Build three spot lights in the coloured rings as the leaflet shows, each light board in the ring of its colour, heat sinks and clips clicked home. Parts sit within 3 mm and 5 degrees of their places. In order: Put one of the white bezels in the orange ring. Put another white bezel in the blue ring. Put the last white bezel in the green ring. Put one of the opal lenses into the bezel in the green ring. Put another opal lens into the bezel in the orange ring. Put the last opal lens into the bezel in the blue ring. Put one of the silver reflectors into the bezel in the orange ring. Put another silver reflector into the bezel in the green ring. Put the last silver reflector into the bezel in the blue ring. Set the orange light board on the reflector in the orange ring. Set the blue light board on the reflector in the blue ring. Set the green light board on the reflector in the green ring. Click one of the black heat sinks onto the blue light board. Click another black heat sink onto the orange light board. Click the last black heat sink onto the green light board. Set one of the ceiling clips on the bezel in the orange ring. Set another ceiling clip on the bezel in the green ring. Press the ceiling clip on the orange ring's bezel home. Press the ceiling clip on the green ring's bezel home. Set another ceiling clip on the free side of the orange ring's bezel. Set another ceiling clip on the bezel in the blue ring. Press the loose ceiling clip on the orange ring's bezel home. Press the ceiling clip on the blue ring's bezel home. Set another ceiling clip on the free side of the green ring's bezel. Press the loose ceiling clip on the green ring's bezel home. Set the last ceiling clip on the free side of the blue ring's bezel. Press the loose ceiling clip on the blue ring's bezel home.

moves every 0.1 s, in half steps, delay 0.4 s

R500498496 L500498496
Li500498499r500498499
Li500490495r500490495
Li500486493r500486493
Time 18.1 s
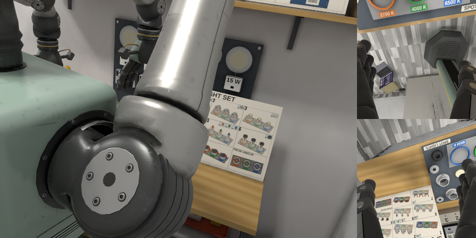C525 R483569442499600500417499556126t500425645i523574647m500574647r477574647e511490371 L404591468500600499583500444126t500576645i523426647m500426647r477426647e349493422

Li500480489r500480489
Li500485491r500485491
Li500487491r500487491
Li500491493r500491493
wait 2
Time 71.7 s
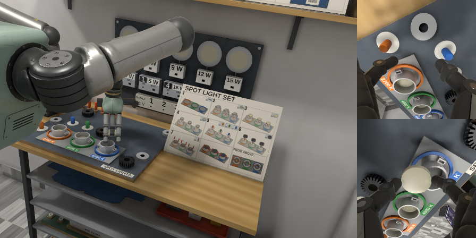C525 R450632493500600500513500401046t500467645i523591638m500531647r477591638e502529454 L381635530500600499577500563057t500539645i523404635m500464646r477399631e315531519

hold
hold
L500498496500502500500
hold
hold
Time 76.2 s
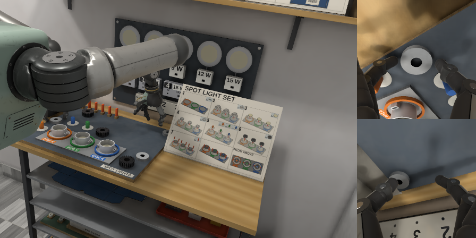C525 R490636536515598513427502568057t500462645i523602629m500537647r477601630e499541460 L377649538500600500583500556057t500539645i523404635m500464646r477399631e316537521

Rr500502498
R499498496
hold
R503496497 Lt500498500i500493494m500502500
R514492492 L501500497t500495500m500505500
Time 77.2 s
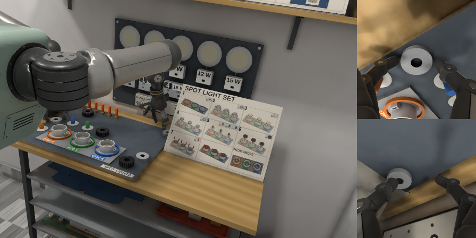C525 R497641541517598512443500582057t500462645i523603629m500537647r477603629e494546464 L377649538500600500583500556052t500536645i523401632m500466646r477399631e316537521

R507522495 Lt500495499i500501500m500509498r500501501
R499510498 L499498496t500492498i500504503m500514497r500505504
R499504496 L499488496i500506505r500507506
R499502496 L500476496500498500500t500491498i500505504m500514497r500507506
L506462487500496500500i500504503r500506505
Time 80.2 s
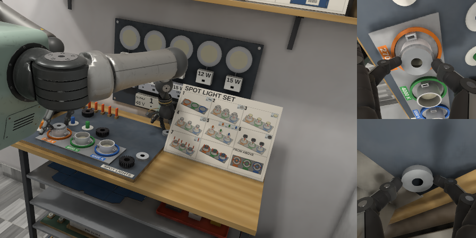C525 R506649537517598512443500582046t500469645i523603629m500533647r477603629e499551460 L393640507500600500565500576045t500532645i523413641m500470646r477416643e329534521

R438470511500492500500i500494505r500494505
R428464502500482500500i500494505r500493505
R421462477500464500500i500494505r500493504
R414464454500446500500r500493504
R413470441500438500500r500493504
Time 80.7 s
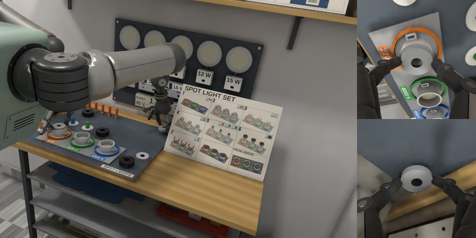C525 R499643539517598512443500582044t500469645i523596635m500530646r477595635e497548462 L393640507500600500565500576045t500532645i523413641m500470646r477416643e329534521

R411476440500434500500r500493504e522474474
R409482441498432501500r500493504e513476482
R407486441498434501500e506482489
R405490442498434501500e502488495
R408490443498432501500e494488502
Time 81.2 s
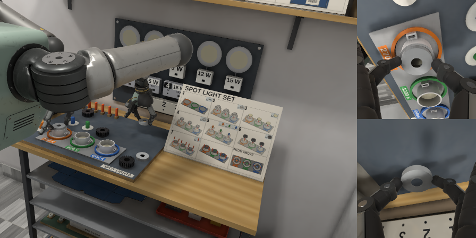C525 R476634530510598519413500549044t500469645i523588641m500531646r477585642e501540457 L393640507500600500565500576045t500532645i523413641m500470646r477416643e329534521

R407494441498432501500
R406496439500432500500
R408500443500434500500
R408504445498434501500
R414508449498440501500e471500526
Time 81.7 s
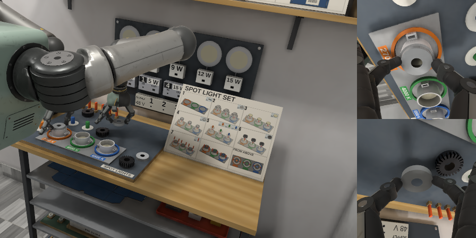C525 R453631516499598521400500494044t500469645i523588641m500531646r477580645e503534454 L393640507500600500565500576045t500532645i523413641m500470646r477416643e329534521

R428514457498450501500e471502526
R454520470500466500500e480512520
R476522481501482502500e490518512
R490514491e496512506
hold
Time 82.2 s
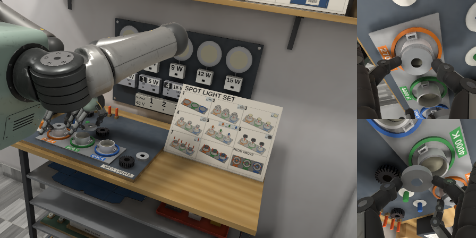C525 R426632500487598516426501433044t500469645i523588641m500531646r477579645e497533459 L393640507500600500565500576045t500532645i523413641m500470646r477416643e329534521

hold
R501498497500500500500
Lt500493499i500499499m500511498r500496498
R502504499 Lt500498500m500504500r500499499
R503508501 L501496497t500501500i500499500m500499500r500501500
R502508499 Li500498499r500501501
R501506497 Lt500501500m500499500
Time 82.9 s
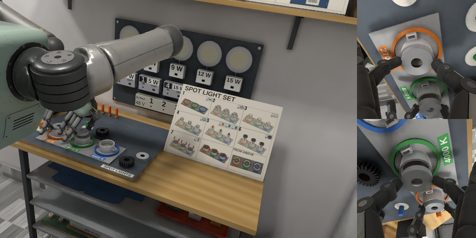C525 R421636496484598514435500424044t500469645i523588641m500531646r477579645e494536462 L393640507500600500565500576045t500532645i523413641m500470646r477416643e329534521

R499506498 Lt500501500
R499506498 L499498498t500503500i500497498m500497500r500498499
R499504498 L499492498t500505500i500493495m500495500r500492495
L497482499t500504500i500491493r500488491
L491474504500496500500i500493495r500491494
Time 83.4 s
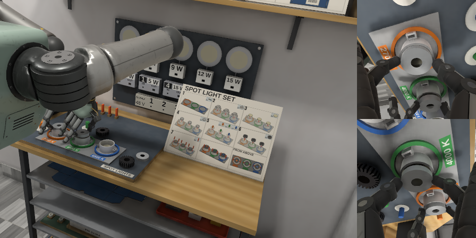C525 R421638497484598514435500424044t500469645i523588641m500531646r477579645e494537463 L393640507500600500565500576048t500534645i523413641m500468647r477415643e329534521

L479470508500492500500m500499500r500489491
L461472515500484500500i500490492
L447480523500476500500i500493494
L433492532500472500500i500496496r500496497
L426504535500468500500i500497497e425506484
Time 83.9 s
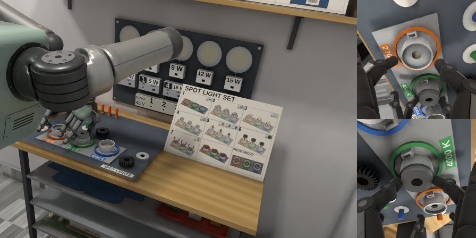C525 R421639497484598514435500424044t500469645i523588641m500531646r477579645e494538463 L392636507500600500564500577057t500538645i523408638m500463647r477408638e327532521

L434516529498472501500r500499499
L450524521500478500500
L471526513501488502500r500498498
L488524502501496502500
L499514498
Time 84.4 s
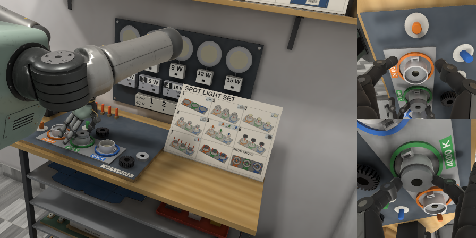C525 R421639497484598514435500424044t500469645i523588641m500531646r477579645e494538463 L379632514500600500548500588057t500538645i523400631m500463647r477398630e309531518

L501504497
hold
hold
R501498497t500505499i500501500m500493499
Rt500501500m500500501
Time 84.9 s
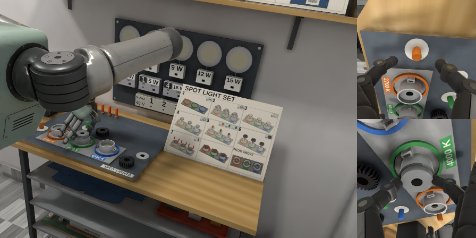C525 R421639497484598514435500424044t500469645i523588641m500531646r477579645e494538463 L369639518500600500536500593057t500538645i523398629m500463647r477399631e303535517

Rt500499500m500501500
hold
Rt500499500i500498501m500500499
R499496498t500498500m500501500
R501490497t500494500i500499501m500504500r500502499
R503482497t500493500i500508495m500505500r500512493
R515476494499494498500t500495500i500512492m500503500r500514492
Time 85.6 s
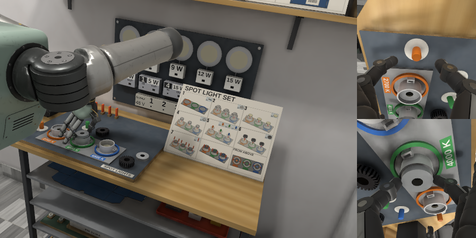C525 R421639497484598514435500424047t500468645i523588641m500533647r477579645e494538463 L369639518500600500536500593057t500538645i523398629m500463647r477399631e303535517

R532474490499488496500i500511492r500513491
R553476486499480496500i500508494r500512491
R570482482498474494500i500507494r500510492e539478457
R584488479496470491500e540480455
R592494478496468491500e541484450
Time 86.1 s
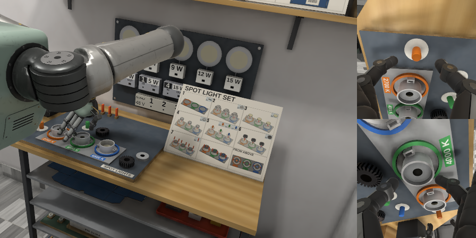C525 R423636496485598513436500423057t500462645i523593638m500537647r477588640e495535461 L369639518500600500536500593057t500538645i523398629m500463647r477399631e303535517

R594498477496466491500
R596500476496466491500r500501499
R594504477496466491500
R596508476496464489500
R593512475498466488500
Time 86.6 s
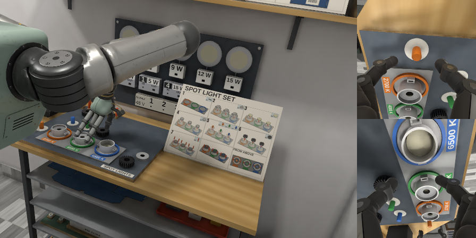C525 R442632492488599508457502410057t500462645i523602630m500537647r477601630e506530449 L369639518500600500536500593057t500538645i523398629m500463647r477399631e303535517

R590516477498468490500e520502462
R576522482497472493500e517512472
R561528485497476493500e518530480
R537528490499486496500
R517524494499494498500
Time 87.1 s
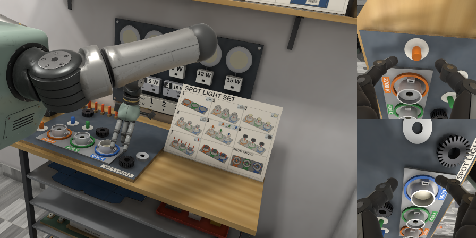C525 R469634485495600502489502401057t500462645i523602630m500537647r477602629e516530435 L370639518500600500536500593057t500538645i523398629m500463647r477399631e303535517

R503514497
hold
hold
hold
R499510498
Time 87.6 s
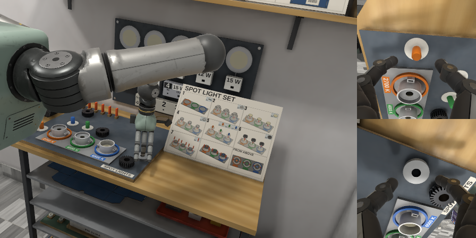C525 R483641482499600500507500400057t500462645i523602630m500537647r477602629e520535429 L370639518500600500536500593057t500538645i523398629m500463647r477399631e303535517

R498520501
R498524501
R497520499
R499516498
R499510498e503516501
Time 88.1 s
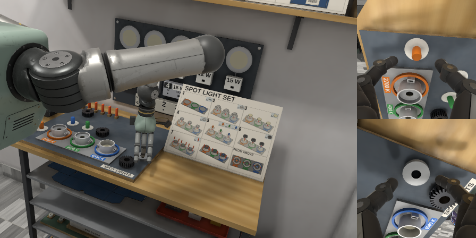C525 R483642482500600500507500400057t500462645i523602630m500537647r477602629e520535430 L370639518500600500536500593057t500538645i523398629m500463647r477399631e303535517

hold
hold
hold
hold
R499500498t500504500m500496500
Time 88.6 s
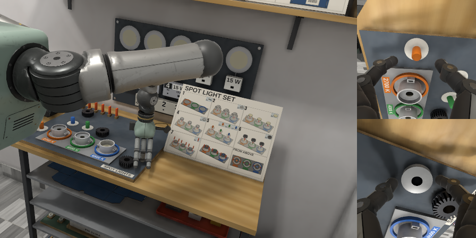C525 R483648482500600500507500400057t500462645i523602630m500537647r477602629e520539431 L370639518500600500536500593057t500538645i523398629m500463647r477399631e303535517

Rt500505500m500495500
R499500498t500505500m500495500
Rt500505500m500495500
Rt500505500m500495500
Rt500505500m500495500
Rt500502499m500497499
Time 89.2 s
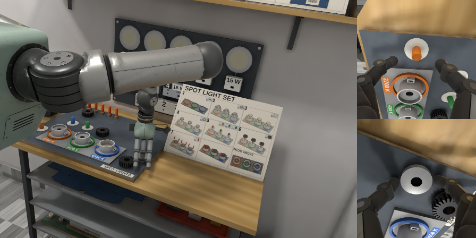C525 R483648482500600500507500400053t500464645i523602630m500534647r477602629e520540431 L370639518500600500536500593057t500538645i523398629m500463647r477399631e303535517

Rt500505499i500499501m500492498r500497503
R499492498t500508498i500495504m500486497r500494505
R497482499t500509498i500492507m500486497
R491468499t500510498m500486497r500494505
R485458499500502500500i500494505r500494505
R468454501502506499500i500493505r500493505
R448454505500510500500r500493505
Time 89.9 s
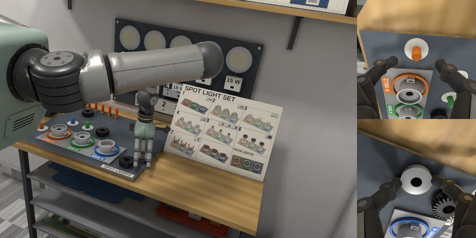C525 R483648482500600500507500400044t500468645i523601631m500530646r477600631e520540431 L370639518500600500536500593057t500538645i523398629m500463647r477399631e303535517

R430458507499516498500
R416464509500518500500r500496503
R409474509500518500500e457482561
R411484508500520500500r500499500e453484563
R421498507500516500500
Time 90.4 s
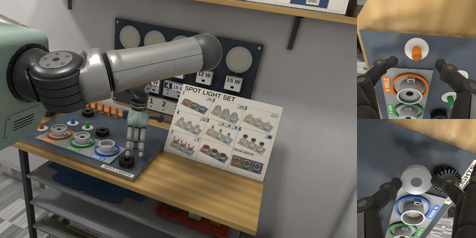C525 R474636483500600500501500400043t500468645i523588641m500529646r477590639e519535433 L370639518500600500536500593057t500538645i523398629m500463647r477399631e303535517

R435512503501514502500
R460520502501508502500
R483522500
R496514500
hold
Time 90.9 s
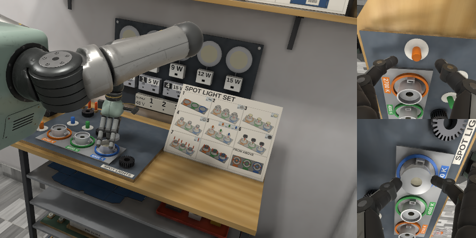C525 R453632486501600500486500401043t500468645i523586642m500529646r477585643e507531448 L369639518500600500536500593057t500538645i523398629m500463647r477399631e303535517

R500500496500502500500
hold
hold
R502502499 L501508497500498500500t500498500m500502500r500498498
R502508499 L502520499t500495500m500505500
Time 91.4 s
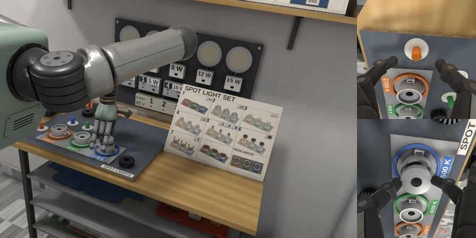C525 R447636486500600500482500402043t500468645i523586642m500529646r477583644e504534453 L370639518500600500536500593057t500538645i523398629m500463647r477399631e303535517

R502508499 L502524499t500491500m500509500
R502506499 L501522497t500489500m500511500r500498498
R499506498 L500516496t500488500m500512500
R499506496 L499510498t500496499m500505499r500499499
R499504498 Lt500499500m500501500r500498498
